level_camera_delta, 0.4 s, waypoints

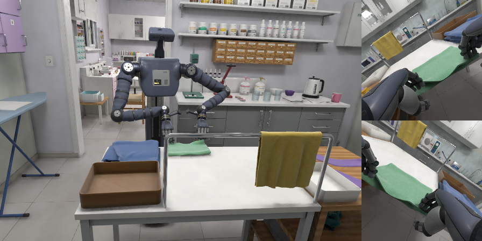R -35 586 1376, 16 97 -20, 15 -22 -96, 34, tips 15 22 124, 21 71 125, 4 71 125, -12 72 122, -28 74 109. L 142 578 1412, -11 95 -28, -11 27 96, 35, tips 15 -22 124, 21 -71 125, 4 -72 126, -12 -72 122, -27 -74 109. Base. Camera 614, 1 31 95, 100 -4 0

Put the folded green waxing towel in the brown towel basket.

R500502504498500500500t500500500i500500500m500500500r500500500l500500500 L499498507496500500500t500500500i500500500m500500500r500501499l500500500 B500500500
